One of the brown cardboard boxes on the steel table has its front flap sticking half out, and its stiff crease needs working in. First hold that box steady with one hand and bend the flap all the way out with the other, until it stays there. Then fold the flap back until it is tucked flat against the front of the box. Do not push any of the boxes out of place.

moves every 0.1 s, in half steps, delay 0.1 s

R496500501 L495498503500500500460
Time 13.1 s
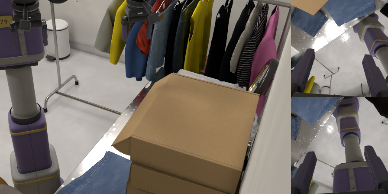C536 R425625480500600500407500464068e370580468 L500627504500600500407500464068e484579559

R505502497501502494500 L498502498500504498460
R516506489501506486500 L506506487499508492460
R530510479500510478500 L515512476500512488460
R542512473499514471500 L520516467501516486464
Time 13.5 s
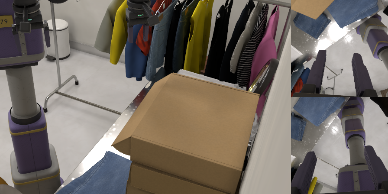C536 R430626477509600500406509468068e370582467 L502629501505600500405504469022e484578556

R546514470500516467500 L523518464499518484500
R547514468500516465500 L523518464499518482500
R546514470501516464500 L523518464499518482500
R546512470500516465500 L523516464497520481500
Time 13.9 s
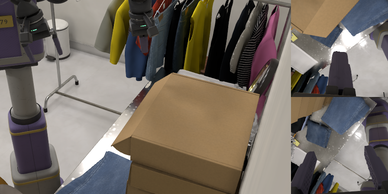C536 R441630470533594498407532480068e369588465 L508633492517599499403516483000e483577547

R547512468500516465500 L523518464497520481500
R548512470500516465500 L523518464499518482500
R547512468500516465500 L523518464499518482500
R547512468501516464500 L523520464499518482500
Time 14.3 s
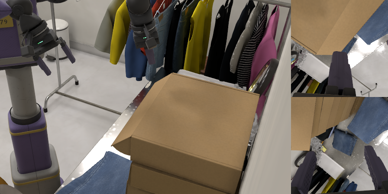C536 R452633462555583493416554491068e369594463 L514638484529596496404529496000e482578538

R547512468501516464500 L523520464499520482500
R545510468500516465500 L521520463497520481500
R545510468498516465500 L521520465497518481500
R544510470498516465500 L520522467499518482500
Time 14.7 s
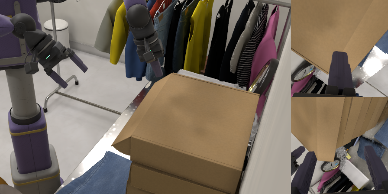C536 R463636454573567485432574500068e372602463 L520643475541591490410541509000e482580530

R544510470500516465500 L520522467499518482500
R544510470501516464500 L521524465499520482500
R543510467501516464500 L520524467499520482500
R541508467500516465500 L518526467499518482500
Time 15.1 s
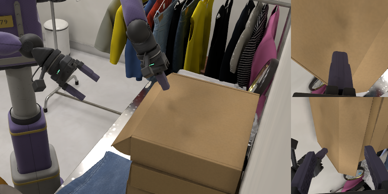C536 R474638446585547476454588507068e377612466 L525649467550585484418553522000e480586523

R533508474500514469500 L513524474499516486500e487530461
R524506482500512478500 L507518483498514487500e479514460
R511502494501508486500 L503506492498508491500e480508464
R500500502 Le489508482
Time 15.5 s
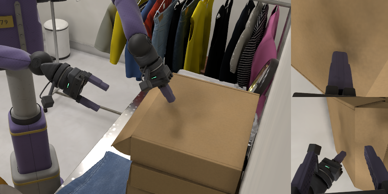C536 R481640440590532469470595510068e383620471 L529654461555580478425560529000e477588516

hold
L491498504500500498500
L493498505
hold
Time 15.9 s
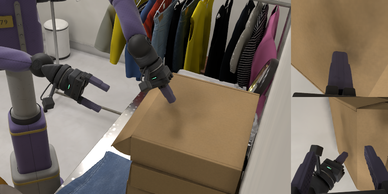C536 R481640440590531469471595510068e384620471 L529654461556580478426560529000e476588515

hold
hold
L491496506
L488496508
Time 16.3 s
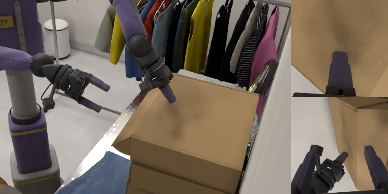C536 R481640440590531469471595510068e384620471 L529653461556580478426560529000e476587515

hold
L491496504
hold
hold
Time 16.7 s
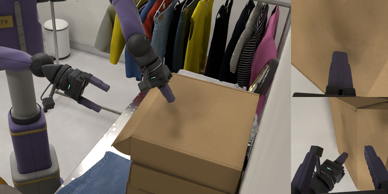C536 R481640440590531469471595510068e384620471 L528653462556580478426560529000e476587515

hold
hold
R492502509
R492508509e508510503 Le502516500
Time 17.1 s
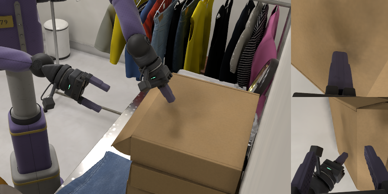C536 R481640440590531469471595510068e384620471 L528653462556580478426560529000e476587515

R493514507e508516503 L493496505e504520503
R493516507e508518503 Le502520502
R493518507e508520503 Le500520500
R493524507e508526503 Le500524500
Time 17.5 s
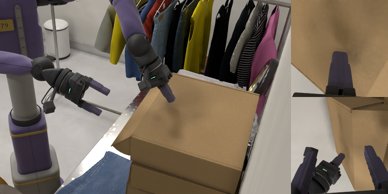C536 R481644440590531469471595510068e384625471 L528653462556580478426560529000e476589517

R493530507e508530503 Le500526502
R493532507e506532503 Le500528502
R493534507e506534503 Le500530502
R493536507e506538503 Le498532502
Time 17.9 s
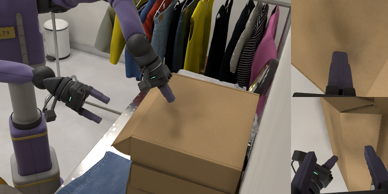C536 R481652440590531469471595510068e384633472 L528653462556580478426560529000e476593519

R493538507e506540503 Le498534502
R493540507e506540503 Le498536502
R493540507e508540503 Le498536500
R493542507e507540505 Le496536497
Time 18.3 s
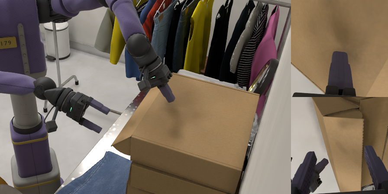C536 R481661440590531469471595510068e384643472 L528653462556580478426560529000e476598521

R493544507e507540505 Le496536497
R493542505e508540503 Le497536495
R493540505e508540503 Le495538495
R493540507e506540503 Le495540493
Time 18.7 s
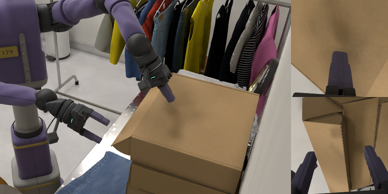C536 R481670440590531469471595510068e384653472 L528653462556580478426560529000e475604522

R493538507e506538501 Le495540493
R493536505e506536501 Le496540491
R493532505e506536501 Le494540489
R495530507e506534501 Le494542489
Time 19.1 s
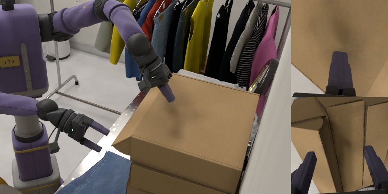C536 R481679440590531469471595510068e384663472 L528653462556580478426560529000e474611523

R495528507e506530501 Le496540487
R493524505e506524501 L495500505e498534487
R493520505e506518503 Le498528487
R493514505e506514503 Le500524488
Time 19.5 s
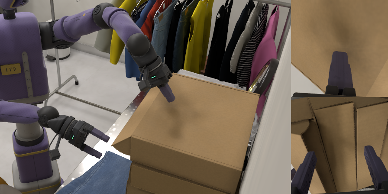C536 R481684440590531469471595510068e384669472 L528653462556580478426560529000e473617522

R495510507e506510503
R495506507
hold
hold
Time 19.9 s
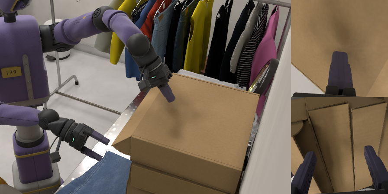C536 R481686441590531469471595510068e384671472 L528653462556580478426560529000e473618522

R493500505
hold
hold
L493502505
